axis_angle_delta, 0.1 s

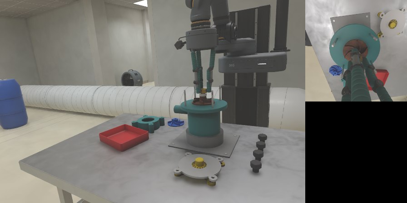R 520 -48 965, 0 0 -100, 81 58 -1, 28. Camera 1204 192 1104, -81 -54 -23, -54 84 -9

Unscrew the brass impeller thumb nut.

rotation: 0.00 0.00 -1.00 2.0; gripper: 3.8
